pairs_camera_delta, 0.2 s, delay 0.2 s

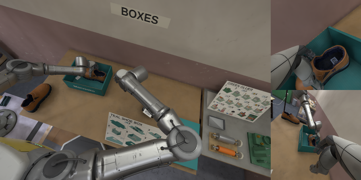R -92 -40 804, -9 45 89, -72 -64 25, 46, tips 13 19 134, 25 82 136, 6 82 136, -12 82 131. L -379 -163 1139, -14 59 80, -29 75 -60, 95, tips 10 3 134, 25 -105 136, 6 -110 135, -11 -106 132. Base. Camera 1062, 9 -45 -89

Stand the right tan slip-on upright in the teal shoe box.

R: position x=+0 y=+0 z=+0 thumb thumb_x=+0 thumb_y=+0 thumb_z=+0 middle middle_x=+0 middle_y=+0 middle_z=+0 ring ring_x=+0 ring_y=-1 ring_z=+0 | L: position x=+5 y=-29 z=-55 rotation rx=-0.1 ry=+0.0 rz=+0.1 grip=+1 thumb thumb_x=+0 thumb_y=+0 thumb_z=+0 index index_x=+0 index_y=+0 index_z=+0 middle middle_x=+0 middle_y=+1 middle_z=+0 ring ring_x=+0 ring_y=+0 ring_z=+0 | base forward=+0 left=+0 turn_left=+0.0
